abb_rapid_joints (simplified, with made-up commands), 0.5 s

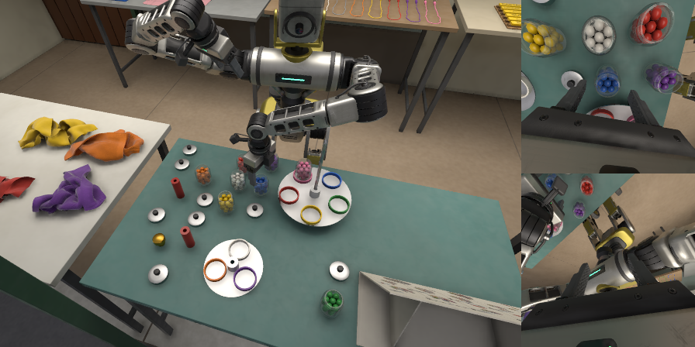R joints 136 53 -91 106 -19 110 -74, 233 -175 404, -43 26 -87, -52 -85 0, 68. L joints 108 -1 -110 97 -72 69 155, 349 -70 93, -1 0 -100, -90 44 1, 76. Torso joints 339. Base. Camera 967 53 832, -64 -13 -76, -18 98 -2
T_ROB_R: MoveAbsJ [136.1,52.8,-91.2,105.9,-19.0,109.8,-74.3], v10, fine, tool0;
T_ROB_R: g_MoveTo 68.2;
T_ROB_L: MoveAbsJ [108.4,-0.5,-109.9,96.6,-72.3,69.0,154.7], v10, fine, tool0;
T_ROB_L: g_MoveTo 75.5;
Set_torso [338.8];
Set_base [0.0,0.0,0.0];

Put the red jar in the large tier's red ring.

T_ROB_L: MoveAbsJ [107.3,-1.1,-111.3,96.5,-73.7,67.8,155.3], v20, fine, tool0;
Set_base [-0.2,0.0,0.0];
